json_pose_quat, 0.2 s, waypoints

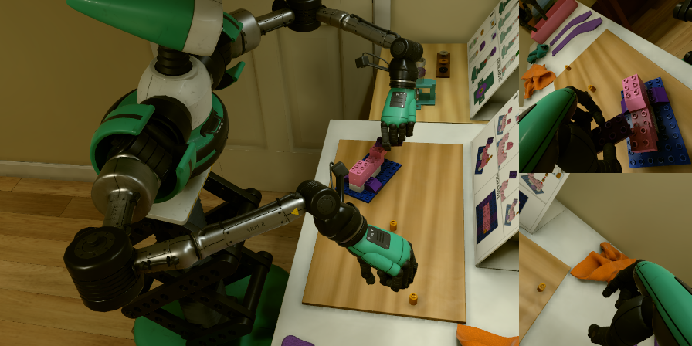R 532 -313 942, 1 0 -100, 100 1 1, 26, tips 15 18 125, 15 75 126, 6 44 74, -10 41 66, -22 39 59. L 501 165 861, 0 0 -100, 11 99 0, 16, tips 17 -25 107, 17 -67 108, 6 -45 63, -10 -43 56, -22 -42 51. Base. Camera 578 -957 1743, -27 72 -64, 96 24 -14
{"right": {"position": [0.532, -0.313, 0.942], "rotation": [0.003, 0.705, 0.709, 0.004], "gripper": 0.026, "thumb": [0.015, 0.018, 0.125], "index": [0.015, 0.075, 0.126], "middle": [0.006, 0.044, 0.074], "ring": [-0.010, 0.041, 0.066], "little": [-0.022, 0.039, 0.059]}, "left": {"position": [0.501, 0.165, 0.861], "rotation": [0.001, -0.053, -0.999, 0.001], "gripper": 0.016, "thumb": [0.017, -0.025, 0.107], "index": [0.017, -0.067, 0.108], "middle": [0.006, -0.045, 0.063], "ring": [-0.010, -0.043, 0.056], "little": [-0.022, -0.042, 0.051]}, "base": [0.000, 0.000, 0.000]}

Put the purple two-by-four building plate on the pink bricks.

{"right": {"ring": [-0.010, 0.041, 0.065], "little": [-0.021, 0.039, 0.059]}, "left": {"position": [0.482, 0.190, 0.856], "rotation": [0.010, -0.186, -0.983, -0.002], "gripper": 0.001, "thumb": [0.018, -0.029, 0.105], "index": [0.018, -0.061, 0.106], "little": [-0.021, -0.042, 0.051]}}
